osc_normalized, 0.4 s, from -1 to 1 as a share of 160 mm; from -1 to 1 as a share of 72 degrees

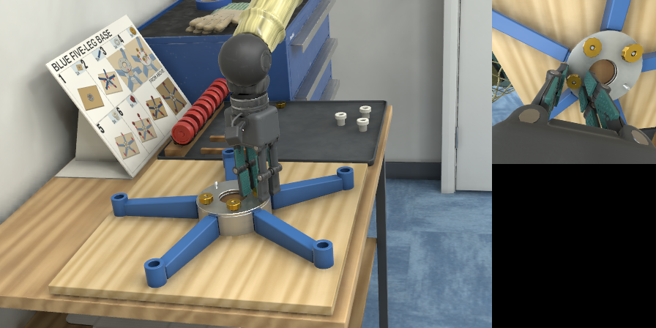R 690 -64 90, -1 0 -100, 84 -55 -1, 31. Base. Camera 481 1058 657, 18 -89 -42, -98 -15 -10

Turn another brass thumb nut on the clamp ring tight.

[0.001, 0.000, -0.001, 0.000, 0.000, 0.000, 0.99, 0.000, 0.000, 0.000]
